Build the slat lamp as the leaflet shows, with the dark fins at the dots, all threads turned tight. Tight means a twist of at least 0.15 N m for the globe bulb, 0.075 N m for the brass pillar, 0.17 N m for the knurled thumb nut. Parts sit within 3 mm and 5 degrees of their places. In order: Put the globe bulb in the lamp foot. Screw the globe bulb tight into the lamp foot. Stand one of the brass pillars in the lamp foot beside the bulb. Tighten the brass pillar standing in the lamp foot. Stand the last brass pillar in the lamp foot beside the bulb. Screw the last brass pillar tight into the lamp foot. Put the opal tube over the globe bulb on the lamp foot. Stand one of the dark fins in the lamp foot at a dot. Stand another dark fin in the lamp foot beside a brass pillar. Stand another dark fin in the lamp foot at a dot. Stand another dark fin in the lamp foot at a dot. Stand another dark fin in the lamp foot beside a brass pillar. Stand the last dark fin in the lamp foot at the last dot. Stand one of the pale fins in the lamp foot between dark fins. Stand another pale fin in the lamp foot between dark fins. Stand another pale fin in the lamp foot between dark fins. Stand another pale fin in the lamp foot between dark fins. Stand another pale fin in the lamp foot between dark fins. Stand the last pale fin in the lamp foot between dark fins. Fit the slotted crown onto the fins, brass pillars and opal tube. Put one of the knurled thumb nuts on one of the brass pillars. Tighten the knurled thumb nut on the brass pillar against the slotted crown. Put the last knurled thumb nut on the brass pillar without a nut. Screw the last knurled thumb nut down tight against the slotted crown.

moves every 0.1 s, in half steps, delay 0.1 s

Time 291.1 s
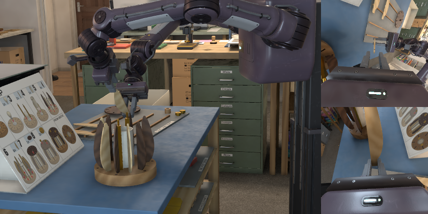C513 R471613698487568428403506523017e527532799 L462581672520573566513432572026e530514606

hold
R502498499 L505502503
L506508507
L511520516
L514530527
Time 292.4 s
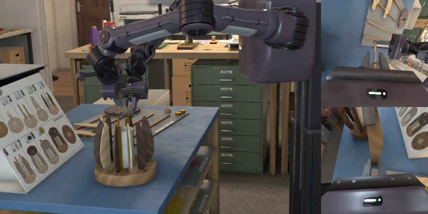C513 R470613698487568428403506523017e527532799 L466596685520572566512431572026e526522608

hold
hold
hold
hold
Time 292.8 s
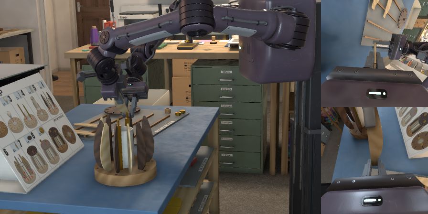C513 R470613698487568428403506523017e527532799 L466596685520572566512431572004e526523608

hold
R502498499500500500514
hold
hold
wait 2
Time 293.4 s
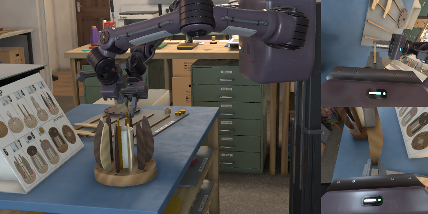C513 R470613698487568428403506523023e527532799 L466596685520572566512431572004e526523608

hold
hold
R505494503
R505488509 L503498497499500502500
R504482522501502498500 L502496487501506510500
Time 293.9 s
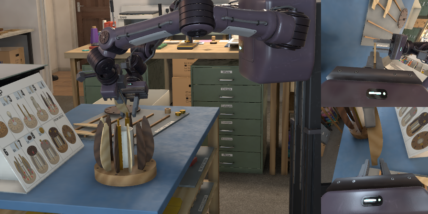C513 R471613699487568428403506523031e527532799 L466596685520572566513431572004e526523608

R500478535504508493500 L503494474503512518500
R492486544511520480500e505482503 L503488455503520532500e521474465
R483500549516532468500e493480490 L503484439505528546500e531464456
R477514549520542461500 L502482429506534555500e536468452
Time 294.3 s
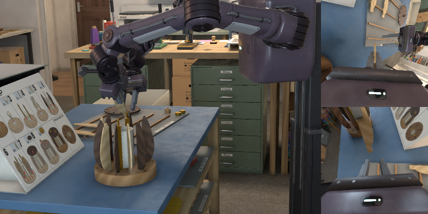C513 R469610707487573433407515534031e530529802 L466594678513575565535435568004e529519603

R473524550523548458500 L501482425502536558500
R469526551525554459500 L499482425499538559500
R469526551526558461500 L499482425497540559500e540490453
R471524550527560465500 L501484427494540556500e540506451
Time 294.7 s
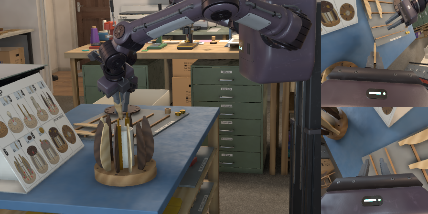C513 R462615719490587452436531570031e526527798 L466591661498577564576460551004e539511591

R473522550526560469500 L502488430488538551500e536508458
R471522550527562471500 L501502441476532538500e516498485
R472522552528564475500 L503520453463524521500e490488515
R472522552527566479500 L504540470448516501500e457484552
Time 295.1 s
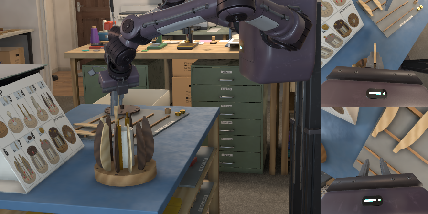C513 R455620730495597474483524596031e519526788 L466590647487582555595495531004e548511582

R473520552527566484500 L505552482436506490500e435478590
R476520547524560489500 L507554488435502486500e429486606
R480514539521550494500 L507544490444500485500e434504603
R488508524515534495500 L507528494461500489500e452514579
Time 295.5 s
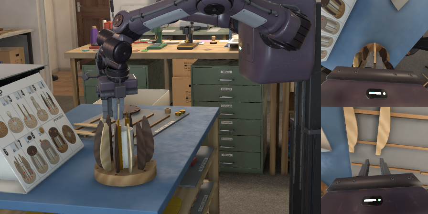C513 R449625741499600495532505595031e512528778 L466601642496599515597500526004e537508597

R497502511508518498500 L507516496477500494500e471514550
R502498501504508501500
hold
L504500499
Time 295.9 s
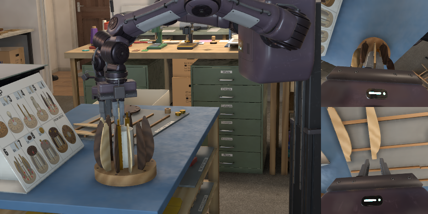C513 R447626743500600500544500590031e510529774 L467604641500600500597500526004e531509607

L502500499
hold
hold
hold
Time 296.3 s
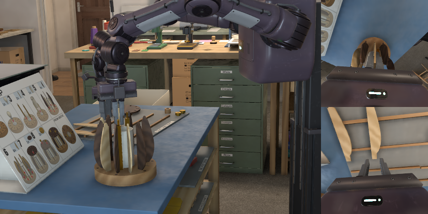C513 R447626743500600501544500590031e510529774 L467604641500600500597500526004e531509607

hold
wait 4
L504502499
L504504499
L504506499
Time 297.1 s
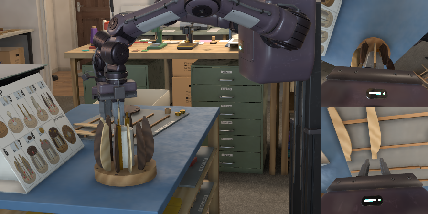C513 R447626743500600500544500590031e510529774 L467605641500600500597500526004e531509607

L504508499
L504510499
L502510499
L501510498
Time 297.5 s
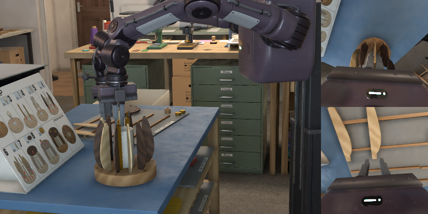C513 R447626743500600500544500590031e510529774 L467607641500600500596499526004e530510607

L502498499
hold
L501500498
hold
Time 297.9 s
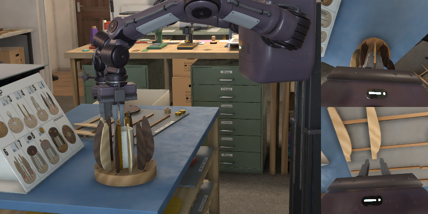C513 R447626743500600500544500590031e510529773 L467607641500600500597500526004e530511608

hold
hold
hold
hold
L499500498
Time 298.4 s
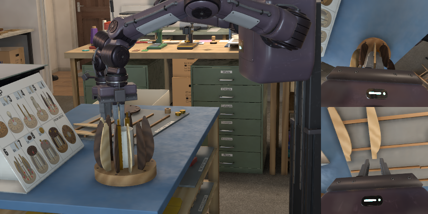C513 R447626743500600500544500590031e510529774 L467607641500600500597500526004e530511607

L502500499
hold
L506500500
L508500500
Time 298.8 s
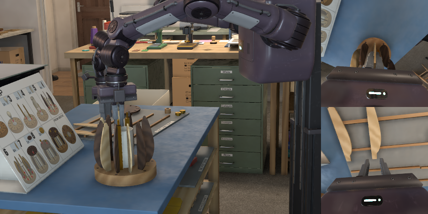C513 R447626743500600500544500590031e510529774 L467607641500600500596500526004e530511608

L506500500500500500500
L504500499
L502502499
L502506499
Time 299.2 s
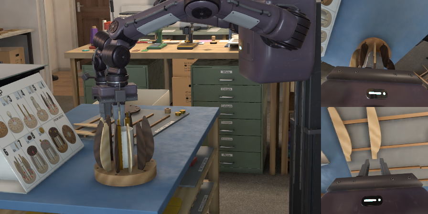C513 R447626743500600501544500590031e510529774 L467607641500600500596500526004e530511607

L504510499
L504510499
L504508499
L504508499
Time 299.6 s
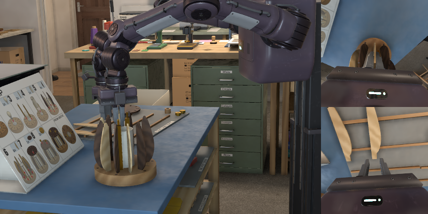C513 R447626743500600500544500590031e510529774 L467609641500600500596500526004e530512607

L504510499
L504510499
hold
hold
